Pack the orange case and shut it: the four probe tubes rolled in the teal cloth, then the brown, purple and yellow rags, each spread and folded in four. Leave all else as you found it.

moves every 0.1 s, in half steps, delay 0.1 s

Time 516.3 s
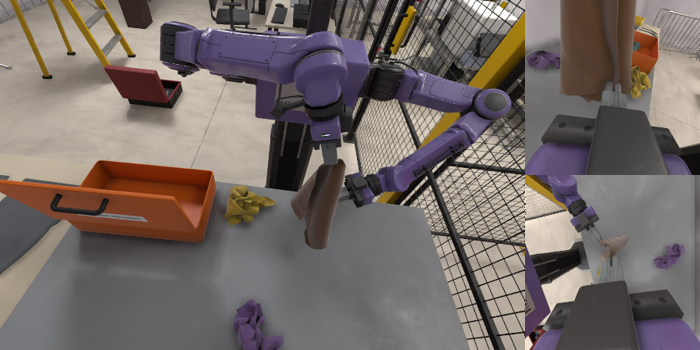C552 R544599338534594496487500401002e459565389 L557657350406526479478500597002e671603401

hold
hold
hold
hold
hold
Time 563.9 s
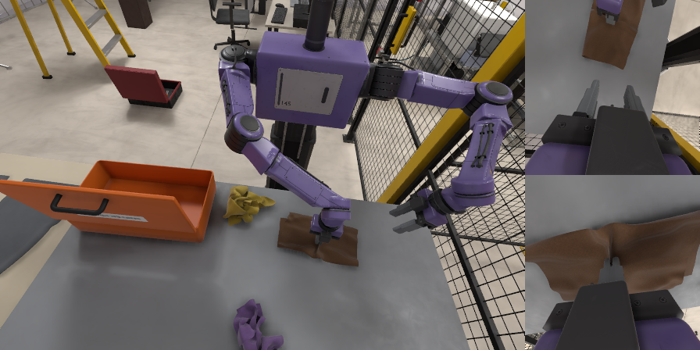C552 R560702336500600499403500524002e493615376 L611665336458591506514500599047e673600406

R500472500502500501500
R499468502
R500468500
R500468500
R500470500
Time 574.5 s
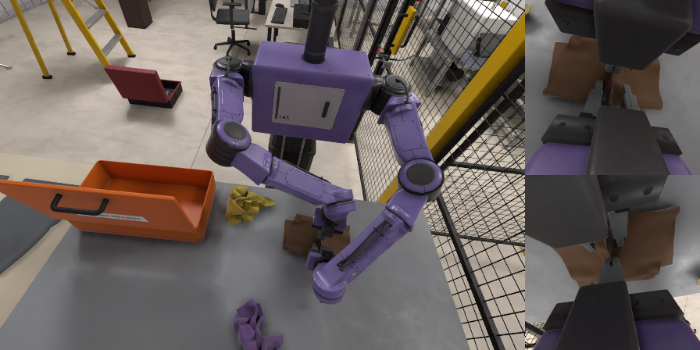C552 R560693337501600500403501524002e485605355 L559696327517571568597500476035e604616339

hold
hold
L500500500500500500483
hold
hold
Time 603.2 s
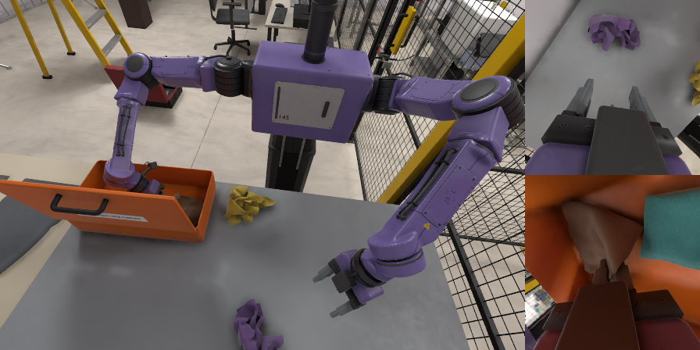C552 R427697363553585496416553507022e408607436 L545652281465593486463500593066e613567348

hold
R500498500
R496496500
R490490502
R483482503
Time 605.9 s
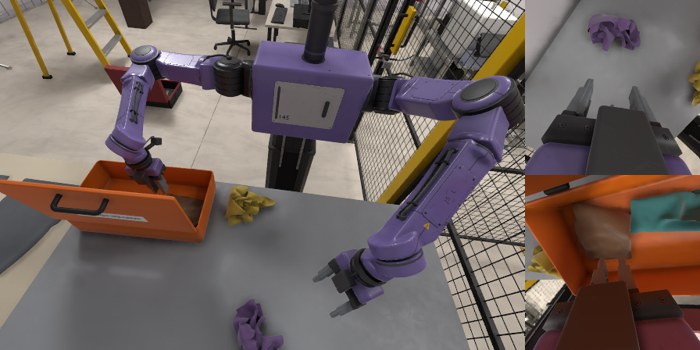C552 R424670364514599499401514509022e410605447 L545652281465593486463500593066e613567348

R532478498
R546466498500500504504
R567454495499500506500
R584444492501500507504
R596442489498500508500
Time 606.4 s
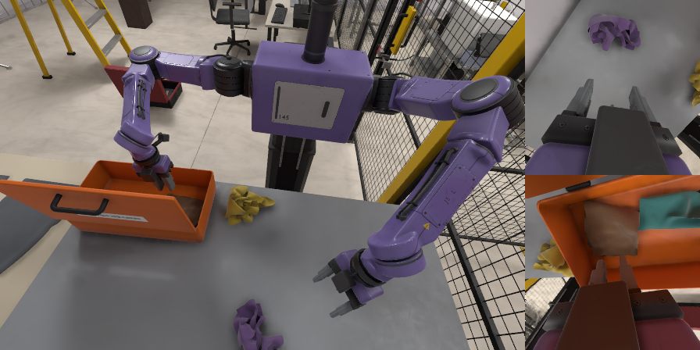C552 R432665363511599499401511508026e410605446 L545652281465593486463500593066e613567348

R601446485497498507500
R606456478490498506500
R609468473486498506500
R609480468482500505500
R611486465479500506504
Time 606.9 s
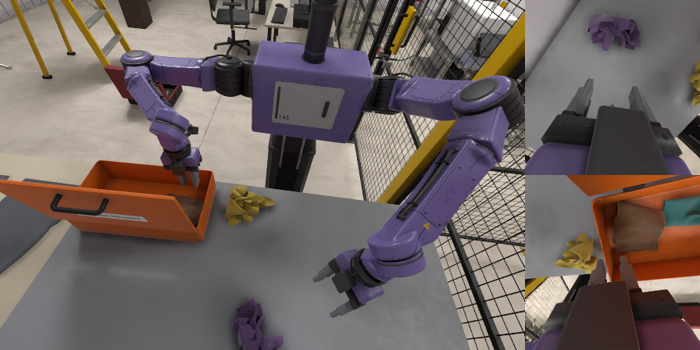C552 R458653358504600493400505507028e407602429 L545652281465593486463500593066e613567348

R610490460478498505500
R611494458478498505500e516488385
R609498450476498504500
R604502442476498504500
R593510427476498504500
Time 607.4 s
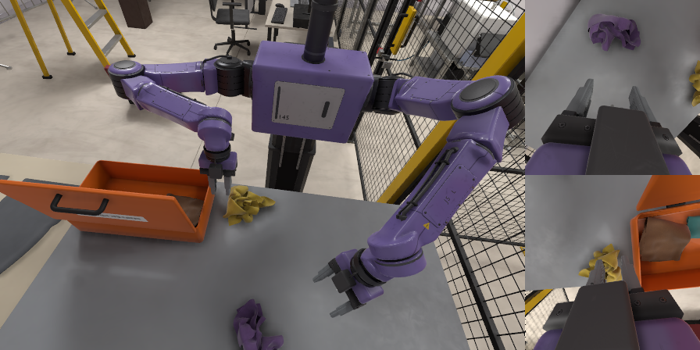C552 R482652349500597476400501505032e412599402 L545652281465593486462500593066e613567348

R581518415477500502503
R564528404479500501500e554518408
R550534397482500500500
R541538393482498500500
R537540391482498500500
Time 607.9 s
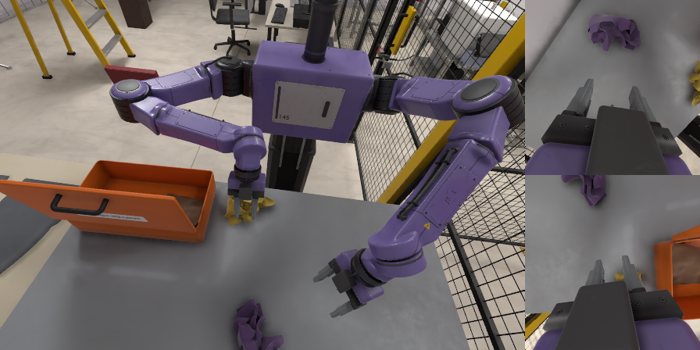C552 R497656331497593463400499505035e422600384 L546652281465593486462500593066e613567348

R537540391480498499500e549534448 Le499500502
R536538393482500500500e550536453 Le504506500
R530534406484500501503e546532460
R524528423487500500500e536524471
R515520445489500499500
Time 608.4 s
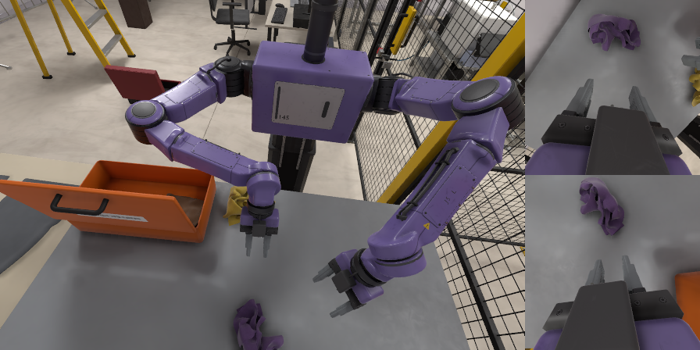C552 R507665306497587451400499505038e435607370 L546652281465593486462500593066e614568348

R509512464
R501506480496500500500
hold
hold
hold
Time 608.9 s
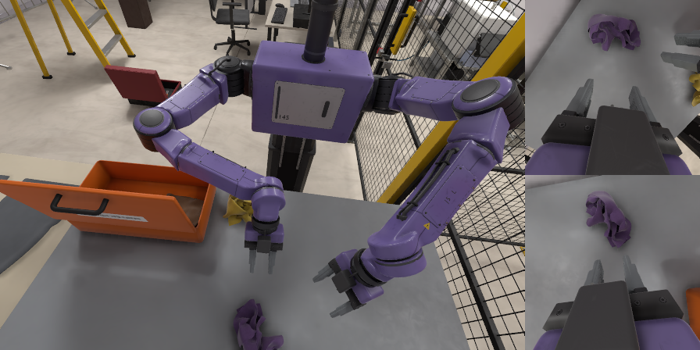C552 R508667299497585447400500505038e437609369 L545652281465593486463500593066e614568348

R500500500
hold
R500502500502496501500 L502500501
R501502498503494504500 L505500503
R501506494505488504500 L508500506499502502500
R503508490506482505497 L514498509499502502497
R502512487510472507500 L521498512500502504500
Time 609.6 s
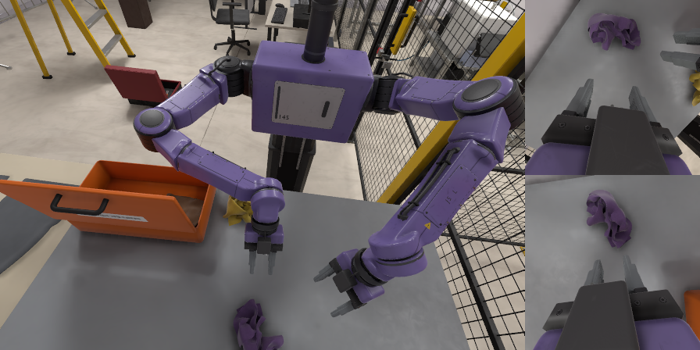C552 R508668299498586449400498500036e438608368 L546652282464592486463500593065e616567349

R503514486513466511500e506508496 L524498514499502506500
R502516483514464511500 L526500515499504506500
R503516484514464511500 L528500516497504505500
R503518484514462511500 L528500516498504504500
R502518483514462511497 L527500518498504504500
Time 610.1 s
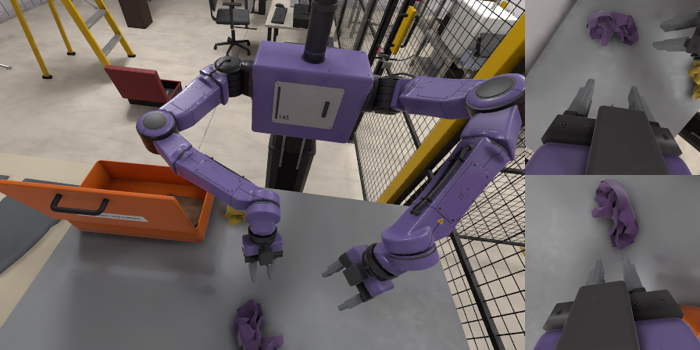C552 R509671295503591458404491473035e440610367 L552652285460591485465500594063e624567351

R501516485514462511500 L527500518500504504500
R501516485514462511500e524512487 L528498516499504506497
R501516485514462511500e527514486 L528498516499504506500
R502516483514462511500e529512485 L526498515497504505500
R499516484514462511500e532510484 L526500515497502505500
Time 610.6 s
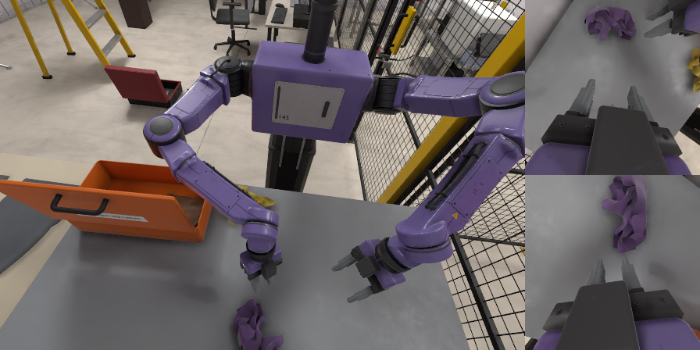C552 R509675292506595470416488447032e445611364 L558652288457589486468500595060e631567354

R501518485514462511500 L525500517500504504500
R502522487513462511500 L528498516500504504500
R502524487511462510500 L528500516500504504500
R501526489509460509500 L528500516497504505500
R501528489510460507500 L527500518497504505497
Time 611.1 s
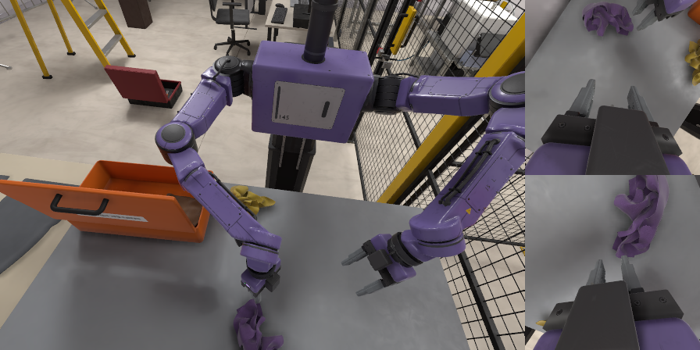C552 R509680288505598483439489421032e454614360 L564652292452587486471500596060e640569359

R503530490510460507500e535522492 L527498518497504505500
R501530489508460506497e538524490 L528498516500502504500
R503530490508460506500e539522492 L528500516500502504500
R503530490508460506500e545520491 L528500516500504504500
R503528490510460507500 L525500517497504505500
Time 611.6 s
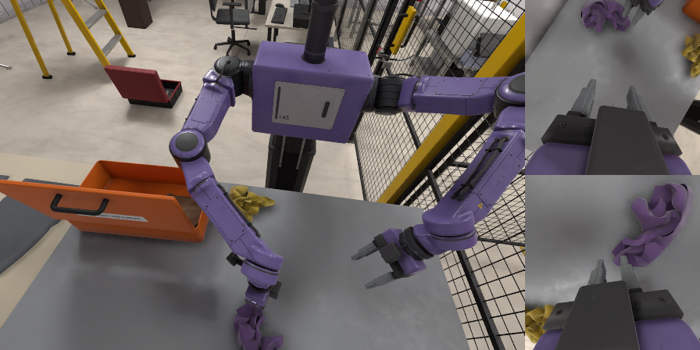C552 R510686286504600491465493407029e460618359 L570652295449585486473500596057e647571363

R500528491510460507500 L525498517497504505500
R500524491508466506500 L523498513
R501520494505472504500 L519500511500502504500
R500514496503480504500 L512500508
R499510497502488501500 L508500506499502502500
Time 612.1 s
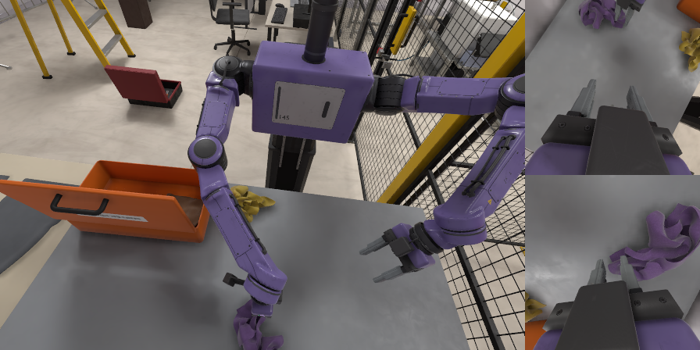C552 R510693284500600499495499400029e473621357 L576652299445582486475500597057e654575368

R499506497502494501500 L504500502500502500500
L502500501
hold
hold
R500500500
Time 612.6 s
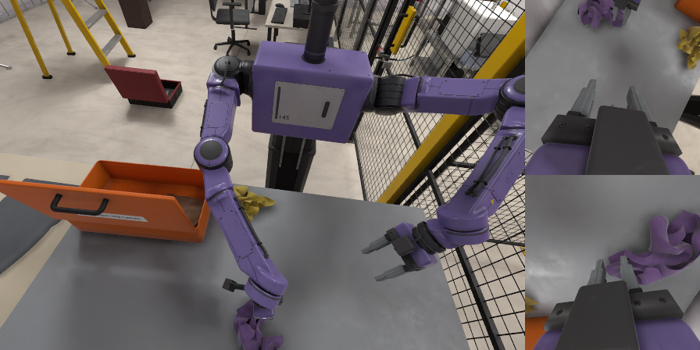C552 R510694283500600500499500400029e475621357 L577652299445582486476500597057e654575369

R500504500
R503510499
R503518499
R503526499
R501530498
R500530500
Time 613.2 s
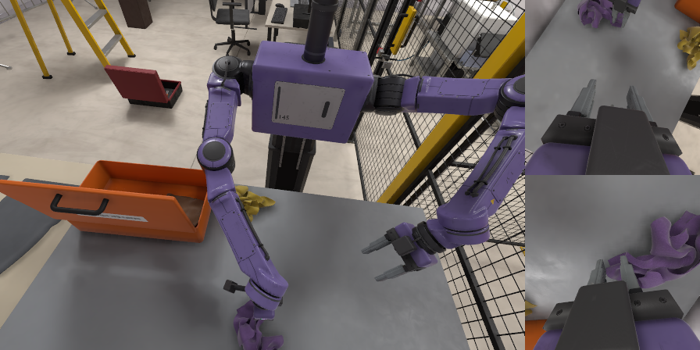C552 R511697283500600500499500400029e478623357 L577652299445582486476500597057e654575369

R499524502
R497516501
R496510498
R498506499
hold
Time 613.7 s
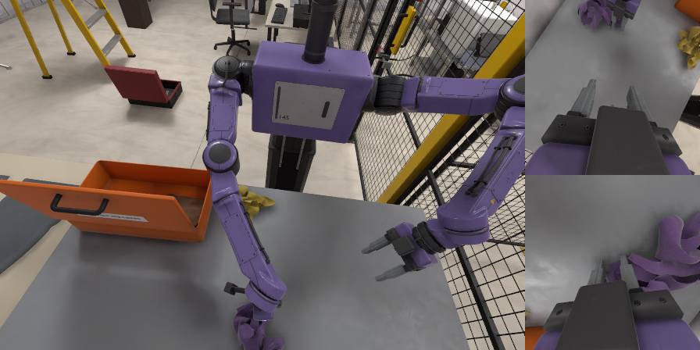C552 R510702283500600500498500400029e480624358 L577652299445582486476500597057e654575369

hold
hold
hold
hold
R500502500
R500504500
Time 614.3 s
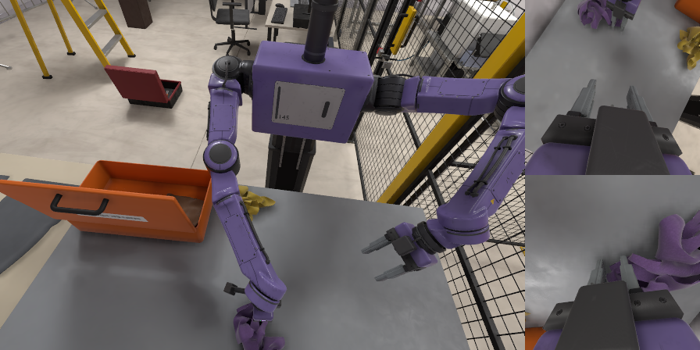C552 R510702283500600500498500400029e480624358 L577652299445582486476500597057e654575369

hold
R500504500500500500493
hold
R500504500500500500490
R499504497
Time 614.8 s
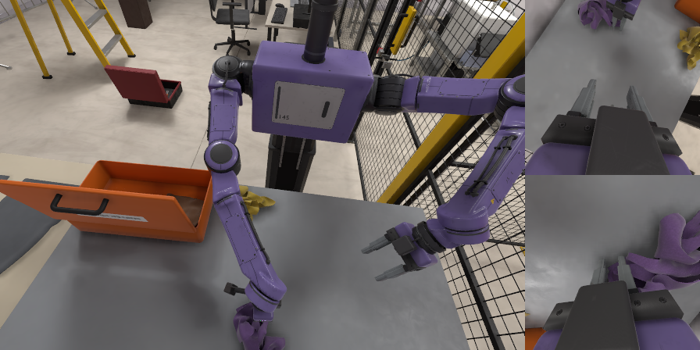C552 R510702283500600500498500400014e480624358 L577652299445582486476500597057e654575369

R499504497500500500494
hold
R499506497500500500495
hold
hold
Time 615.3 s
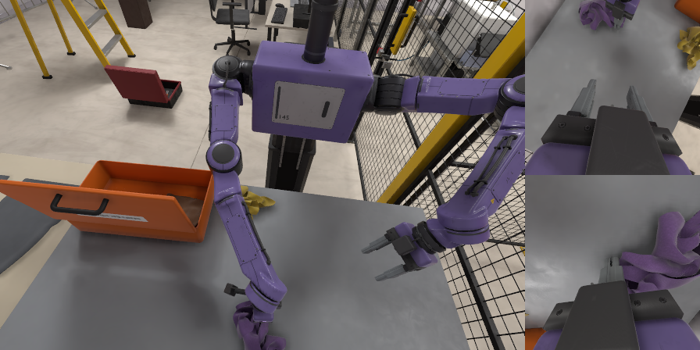C552 R510702282499600499499499400002e482624358 L577652299445582486476500597057e654575369

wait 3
R500500500 L500500500
R500492500 L501502503
R501476503501500498500 L504502506499500502500
R502458505 L506504510
R506438510 L510504516498500504500
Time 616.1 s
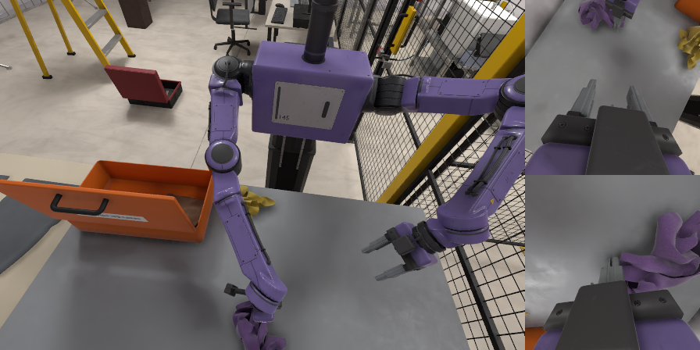C552 R510700282500600500498500400002e478623357 L577652300444582486476500597057e656576370

R507426512501502498500 L513506520500500504500
R510418516502502496500e455466496 L514506522499502506500
R514416518e461468499 L512506521
R518418522501502494500 L512506521498502504500
R521418526501502494500 L512508521500500504500
